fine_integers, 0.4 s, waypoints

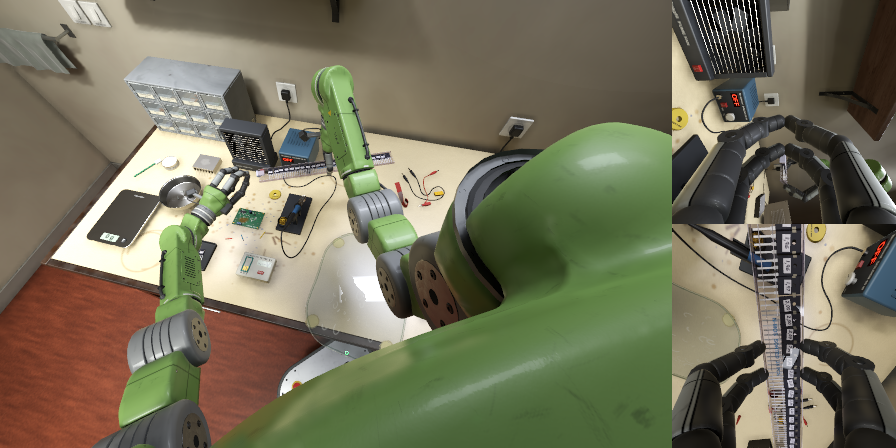R 575 -325 220, 0 0 -100, 93 -37 0, 37, tips 18 -27 145, 18 26 145, -18 26 146, -18 -27 146. L 686 -70 220, 53 -85 -2, -4 -5 100, 0, tips 18 7 146, 18 -6 146, -18 -5 146, -18 7 146. Head -32 60. Camera 92 -36 844, 42 -26 -87, -52 -85 0
57461,-32527,21974,25996,17614,-66,3705,1783,-2733,14531,1842,2572,14510,-1842,2647,14562,-1842,-2666,14572,68623,-6987,22028,15643,4010,4787,0,1840,672,14595,1842,-639,14624,-1842,-546,14560,-1842,744,14595,-5516,10523

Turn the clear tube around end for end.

57428,-32498,22052,26000,17615,-50,2229,1843,971,12699,1942,-2228,11512,-1742,-2253,11562,-1742,2334,11472,68449,-8076,21722,15258,4484,4499,30,1840,450,14490,1842,-253,14454,-1842,-251,14387,-1842,387,14414,-5526,10524
